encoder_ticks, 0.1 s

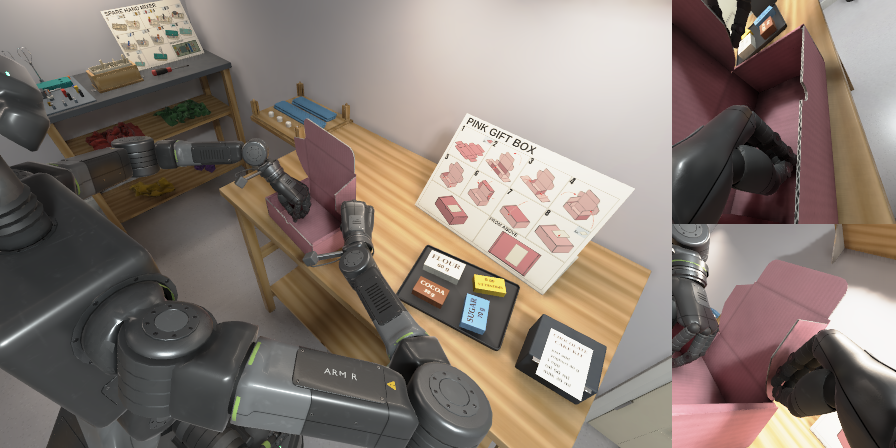R joints 67 63 -89 115 138 20 -65, 518 -145 936, 58 43 -70, 57 41 72, 0, tips 14 41 124, 21 50 125, 4 49 125, -12 51 122, -27 53 110. L joints 69 30 -76 82 95 -54 -41, 510 36 836, 1 -7 -100, -15 99 -7, 0, tips 12 -44 122, 22 -47 125, 3 -49 124, -13 -51 122, -28 -53 109. Torso joints 276. Base. Camera 12 -473 1530, 56 41 -72, 58 -81 0
2808,2770,1036,3361,3620,2271,1310,0,14,41,124,21,50,125,4,49,125,-12,51,122,-27,53,110,2836,2394,1179,2976,3128,1430,1583,0,12,-44,122,22,-47,125,3,-49,124,-13,-51,122,-28,-53,109,276,0,0,2048

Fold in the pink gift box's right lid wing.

2881,2697,945,3398,3789,2491,1181,0,15,45,122,21,49,124,4,49,125,-12,51,122,-27,54,110,2827,2392,1172,2970,3125,1430,1576,1,14,-50,119,22,-46,124,3,-49,125,-13,-51,122,-28,-53,109,275,0,0,2048
